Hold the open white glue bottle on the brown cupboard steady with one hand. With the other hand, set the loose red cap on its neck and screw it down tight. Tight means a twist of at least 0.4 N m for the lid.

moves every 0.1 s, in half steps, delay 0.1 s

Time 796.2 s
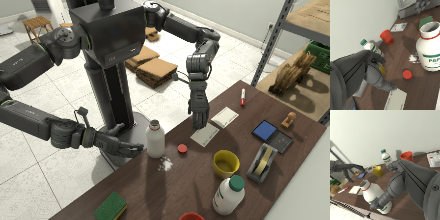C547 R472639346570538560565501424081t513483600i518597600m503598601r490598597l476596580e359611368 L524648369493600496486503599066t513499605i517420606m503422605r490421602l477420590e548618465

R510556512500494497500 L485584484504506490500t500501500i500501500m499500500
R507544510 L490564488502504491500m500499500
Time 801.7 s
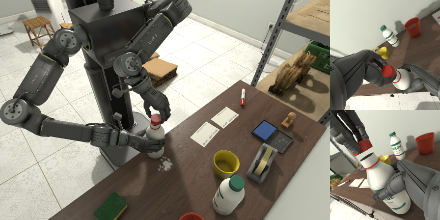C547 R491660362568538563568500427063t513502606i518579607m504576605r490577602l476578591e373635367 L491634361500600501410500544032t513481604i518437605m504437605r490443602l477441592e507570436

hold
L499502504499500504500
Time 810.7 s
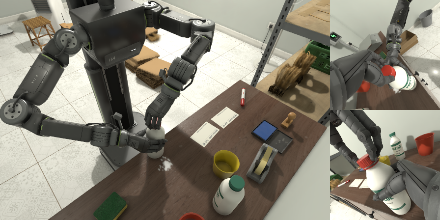C547 R491660362568538563568500427066t513500606i517582606m503575607r489576602l476578591e373635367 L491640362497600497575504567030t518481604i518439606m503439605r490448601l477444592e537599447

Re503504500 L502498504499542499500t496460480m501514495r500497501e475506477
L500498506499534499500
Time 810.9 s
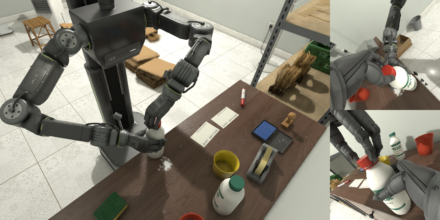C547 R491660362568538563568500426066t513500606i517582606m503575607r489576602l476578591e373634367 L491640362496600497583505556030t520481604i517438606m503439605r490449602l477444592e535602445

R500498503500500500500 L500498503500490500500t493461480i500528490r500501500e504502504
Le509504508
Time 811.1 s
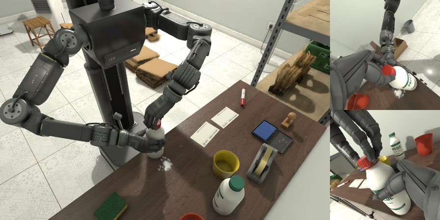C547 R491660362569538562567499426066t513500606i517582606m503575607r489576602l476578591e373634367 L491640362496600497588505546029t520480604i517438606m502439605r490446602l477444592e533602444

Lt492462481r500503499
Rt496527500i501492502r501492501
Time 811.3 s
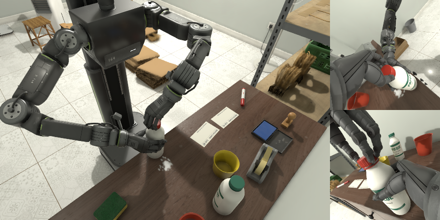C547 R491660362569538562567499426066t513500606i517582606m503575607r489576602l476578591e373634367 L491640362496600497585505553029t518480604i520439606m502438605r490446602l477444592e534602445

hold
L500498503500506500500
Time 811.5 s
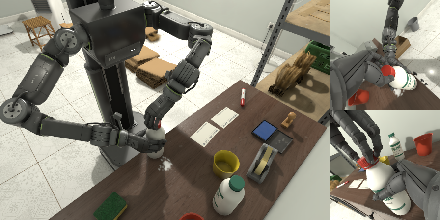C547 R491660362569538562567500426066t513500606i517582606m503575607r489576603l476578591e373634367 L491640362496600497583505555029t517480604i521439606m502438605r490446602l477444592e535602445

Rr501494500 L500498503500514500500t493462481i496526491m502516495
L502498504499522499500
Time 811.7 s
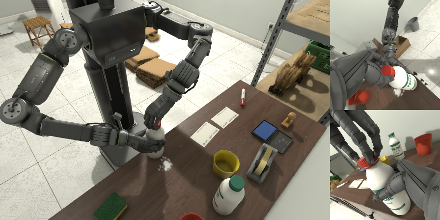C547 R491660362569538562567500426066t513500606i517583606m503575607r489576603l476578591e373634367 L491640362496600497584505555029t517480604i521439606m502438605r490446602l477444592e535602445

L502498504499528499500
L502498504499526499500
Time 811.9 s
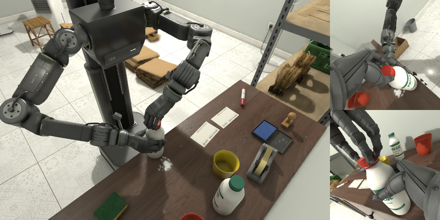C547 R491660362569538562567500426066t513500606i517583606m503575607r490576603l476578591e373634367 L491640362496600497585505552029t517480604i521439606m502438606r490447602l477444592e534603444

L500498503500520500500
Lt491462481i497527490
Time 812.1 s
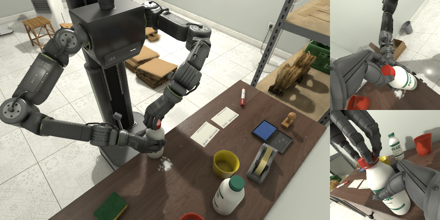C547 R491660361569538562567500425066t513500606i517583606m503575607r490576603l476578591e373634367 L491640362496600497590505544029t517480604i520439606m502438606r489447602l477444592e533603443

hold
Rt494526500 L500498506
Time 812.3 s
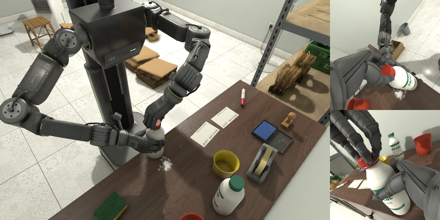C547 R491660361569538562567500425066t513500606i517583606m503575607r490576603l476578591e373634367 L491640362496600497591505541029t518480604i520439606m502438606r489447602l477444592e532604442

hold
hold
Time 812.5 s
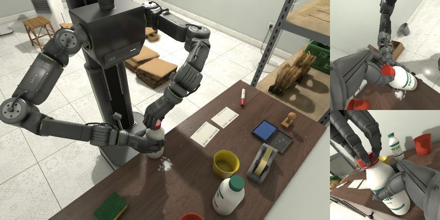C547 R491660361569538561566500425066t513500606i517583606m503575607r490576603l476578591e373634367 L491640362496600497591505540028t517480604i523441606m502438606r489447602l477444592e532604442

L500498503500494500500t496475491i495516495m501511497r501502499
Rt495520500i501494501m501492499r500495500 L500498503500484500500t499496500i499502500m500502500r500501500
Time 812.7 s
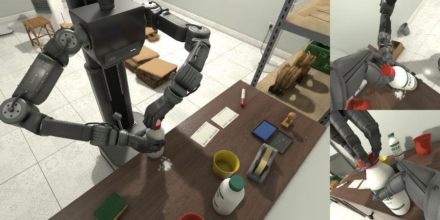C547 R491660361569538561566500425067t513500606i517583606m503575607r490576603l476578591e373634367 L491640362496600497591505540028t516480604i524441605m502438606r489446602l477444592e532604442

Rt498507501i500498501m500497500r500498500 L500498503500476500500t500501500i500499500m500499500r500499500l500499500
Rt501499500i500501500m500501500r500501500 L502498504500476500500t499501500i501499500m500498500r500498500l500498500
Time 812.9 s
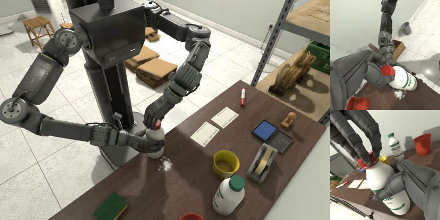C547 R491660361569538562567500425067t513500606i517583606m503576607r490576603l476578591e373634367 L491640362496600497589505544030t517481604i523440606m502438606r490446602l477444592e533603443

Rt501499500m500502500r500502500 L502500504500482500500t499501500i501499500m500498500r500497500l500497500
Rt501500500i500502499m500502500r500502500l500501500 Lt499501500i501498500m500497500r500497500l500497500
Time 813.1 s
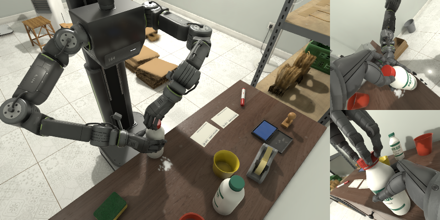C547 R491660362569538562567500426070t513497605i517584606m503576607r489577603l476578591e373634367 L491640362496600497586505551033t518483604i524439606m502436606r489445602l477443592e534603444

Rt500501500i500502499m500502500r500502500l500502499 Lt498508500i499493500m501493500r500490500l500490500
Rt500496499i500507497m500507500r500507500l500506497 L499496504t496514499i497488499m501489499r500484500l500485500
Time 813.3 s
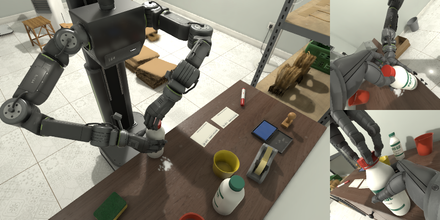C547 R491660362568538562567500426074t513495605i517585605m503578607r489578603l476578590e373634367 L491640362497600497584505555034t517483605i524438606m502435606r489444602l477441592e535603445

Rt499488495i501515492m500518496r500516496l500512493 L499480504496500502500t496515499i496488499m501488499r500485500l500486500e501488501
R500498503t504481489i501521486m500521492r500516495l500517489 L502462507492496503500t497508500i496492500m501494500r500488500l501492499e510480509
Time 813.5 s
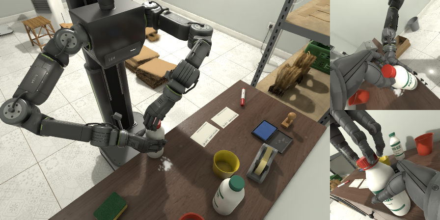C547 R491660362568538563568500426075t513494605i517585605m503579607r489579603l476579590e373634367 L491640362497600497583505555042t517487605i524434606m502431606r489439603l477436592e535603445

R491492495t499483490i501519485m500514493r500512495 L512440519483492506500i496497500m501499500e531478531
R480486484t498490493i500508493m500507495r500509496 L524428533475486509500l500498499e553482563
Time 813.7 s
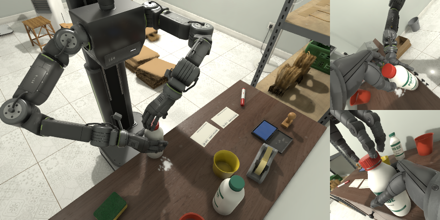C547 R491660362568538563568500426081t514484601i517597601m503594603r489592600l477587586e373634367 L491637362496600495583506555061t513498604i521425605m503423605r489427603l477425592e536601446

R462476468t497500500i500499501r500506497 L537432551469482513500
R447468457i500495505 L546444562465480514500
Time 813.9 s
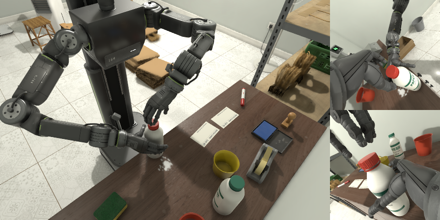C547 R490659361568538563568500426081t514476595i518605593m503599600r489596598l477592582e372634368 L492633363495599490582510557062t513498604i519424605m504423605r489424603l478427592e540599450

R439460449t500503502i500495504 L551458569464482516500
R438454446i500497502 L552464570464482516500
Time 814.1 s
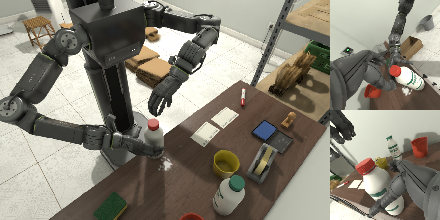C547 R486657357568538562567500426081t512477596i518603595m503600599r489601596l477594582e369633369 L496626368491597477577521561061t513498604i518425605m504424605r489424603l477426592e546599459

R444452451l499503497e472484510 L548470566468484514500e547520609
R452454458e479488508 L543476559472484512500e534516596
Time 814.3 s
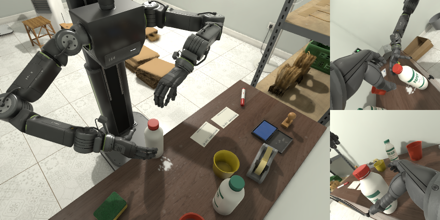C547 R480653352568538562567500426081t512478597i518601597m503600598r489601596l477594581e365631370 L501623374488593466572531562061t513498604i518425605m504424605r489424603l477426592e552601469

R465462470 L532482545479488508500
R477474481 L521488530486492506500
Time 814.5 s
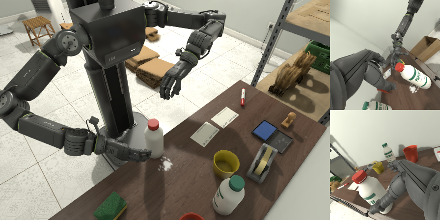C547 R476649348568538562567500426081t512478597i518601597m503600598r489601596l477594581e363629371 L505620379487589457567540562061t513498604i518425605m504424605r489424603l477426592e555602478

R487486491 L512494517
Rl499503497
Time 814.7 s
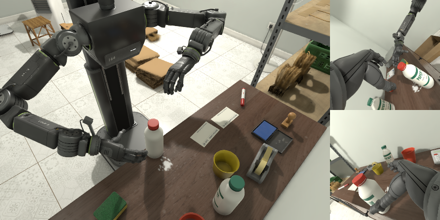C547 R473646346568538562568500426081t512478597i518601597m503600598r489601596l477594581e362628371 L507619382487587452565544562061t513498604i518425605m504424605r489424603l477426592e557603484

hold
R500498503
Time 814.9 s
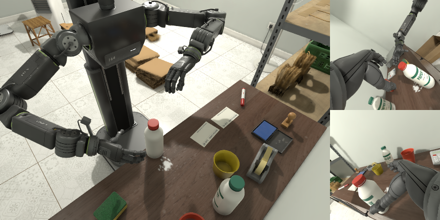C547 R472646345568538562568500426081t512478597i518601597m503600598r489601596l477595581e361628371 L508619382486586451564545562061t513498604i518425605m504424605r489424603l477426592e557603485

hold
hold
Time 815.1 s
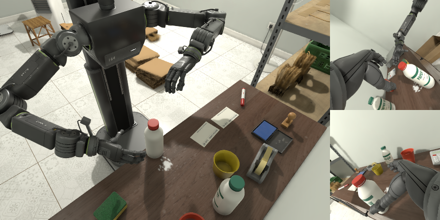C547 R472646345568538562568500426081t512478597i518601597m503600598r489601596l477595580e361628371 L508619382486586451564545562061t513498604i518425605m504424605r489424603l477426592e557603485

hold
hold
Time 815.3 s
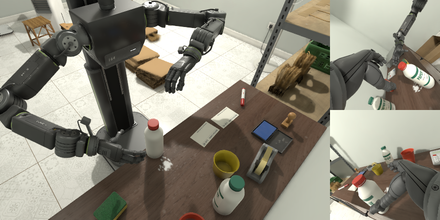C547 R472645345568538562568500426081t512478597i518601597m503600598r489601596l477595580e361628371 L508619382486586451564545562061t513498604i518425605m504424605r489424603l477426592e557603485

hold
hold
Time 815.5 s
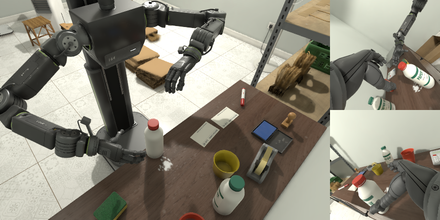C547 R472645345568538562568500426081t512478597i518601597m503600598r489601596l477595580e361628371 L508619382486586451564545562061t513498604i518425605m504424605r489424603l477426592e557603485

hold
hold
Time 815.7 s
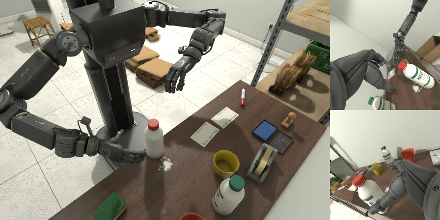C547 R472645345568538562568500426081t512478597i518601597m503600598r489601596l477595580e361628371 L508619382486586451564545562061t513498604i518425605m504424605r489424603l477426592e557603485

done
